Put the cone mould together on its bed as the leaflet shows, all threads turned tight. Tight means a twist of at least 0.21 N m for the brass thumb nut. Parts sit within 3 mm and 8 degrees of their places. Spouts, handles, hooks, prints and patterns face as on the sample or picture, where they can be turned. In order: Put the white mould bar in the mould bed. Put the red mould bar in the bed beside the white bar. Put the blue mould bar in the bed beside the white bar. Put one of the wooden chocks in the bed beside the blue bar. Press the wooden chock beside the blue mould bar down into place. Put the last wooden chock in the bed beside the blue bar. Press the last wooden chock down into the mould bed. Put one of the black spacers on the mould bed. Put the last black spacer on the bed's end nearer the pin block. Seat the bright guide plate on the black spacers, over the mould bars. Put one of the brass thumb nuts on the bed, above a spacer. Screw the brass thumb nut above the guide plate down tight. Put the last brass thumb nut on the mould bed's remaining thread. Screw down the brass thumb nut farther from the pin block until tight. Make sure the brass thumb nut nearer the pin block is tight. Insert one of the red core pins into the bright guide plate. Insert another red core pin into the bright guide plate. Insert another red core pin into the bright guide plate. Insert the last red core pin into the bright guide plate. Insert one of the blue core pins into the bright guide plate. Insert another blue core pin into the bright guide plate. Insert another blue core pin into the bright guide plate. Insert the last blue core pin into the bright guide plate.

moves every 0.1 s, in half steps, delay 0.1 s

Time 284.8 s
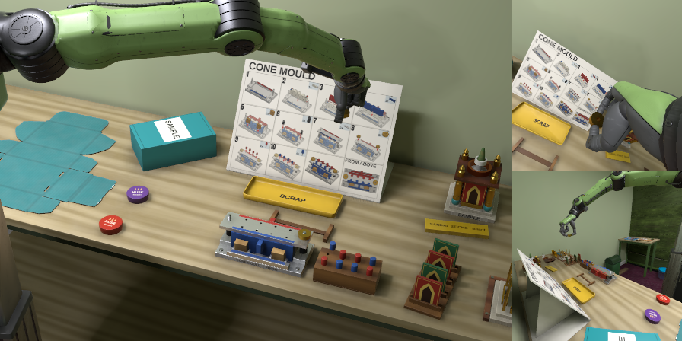C535 R546724613497600503539498592013t518525607i518562609m506545563r490543556e489640553

R447580487504512499500
R446578483504512497500t498504497
R440574478504516497500
R435568475504518497500
R433560473504518497500
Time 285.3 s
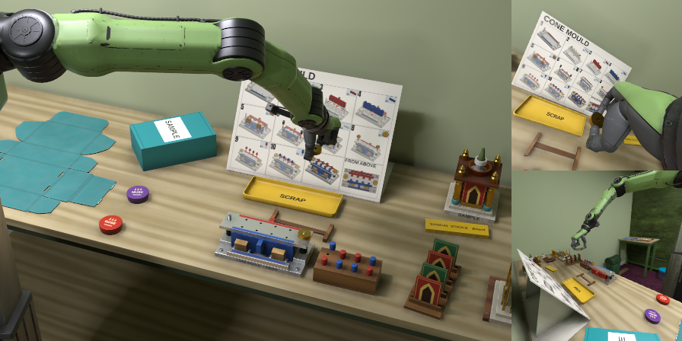C535 R531746608500600507551494586013t517525607i518562609m506545563r490543556e490647543

R429556470503520496500
R428550468503522496500
R426546468502522498500
R424542466502524498500
R422540465500526498500
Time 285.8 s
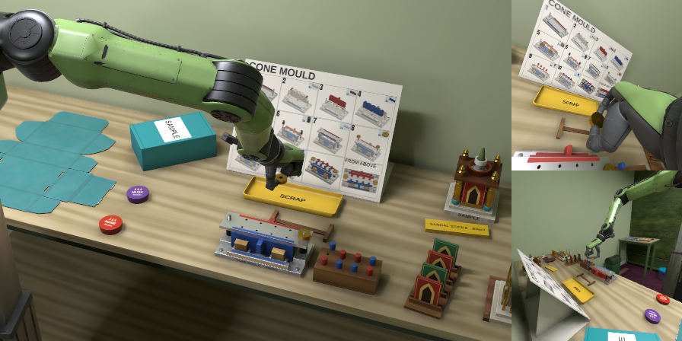C535 R512760600504599510566490574013t517525607i518562609m506545563r490543556e488659528

R422540467500530500500
R423538472498532502500
R428536480496530503500
R437532488493528505500t497505497
R452528496493526505500
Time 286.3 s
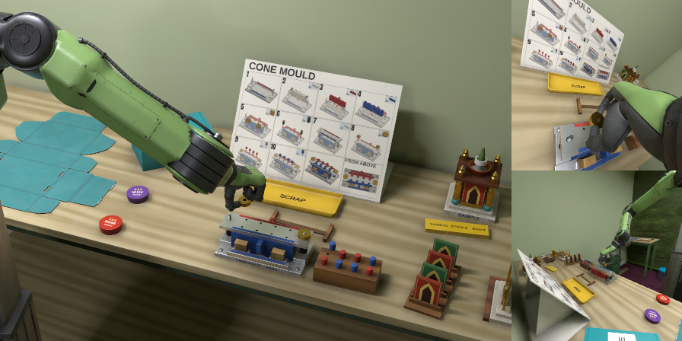C535 R492770593506600507584492553013t517525607i518562609m506545563r490543556e475685512

R467522504493522505500
R479516507496516503500
R485512508496510503500
R491506505498506502500
hold
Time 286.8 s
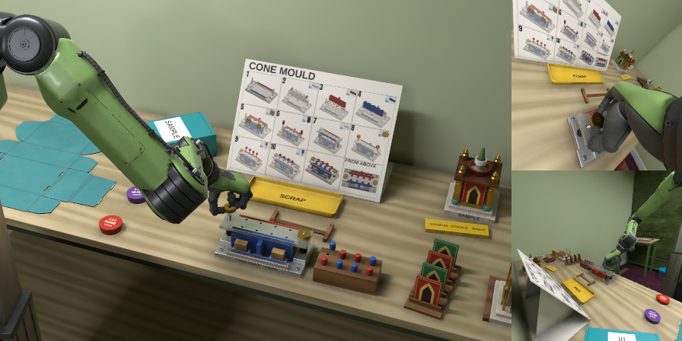C535 R484775594503600501592497539013t515525608i518562609m506545563r490543556e463701513

hold
R500504498500506500500
R500506498500512502500
R500508500500512502500
R500508502500510502500
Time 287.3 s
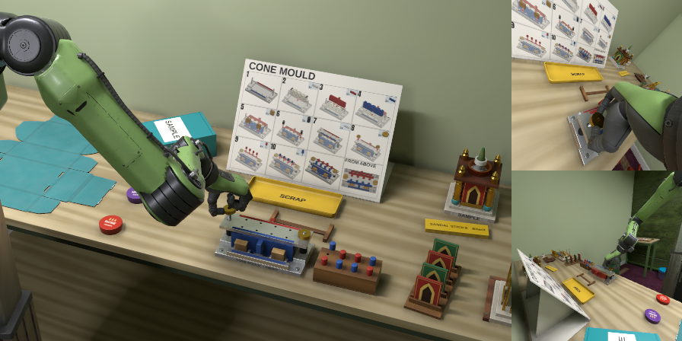C535 R484776593502600501594498533013t515525608i518562609m506545563r490543556e461703514

R500510500500504502500
R500512500500498502500
R500510500500494500500
R500508500500492500500
R500508500500490500500
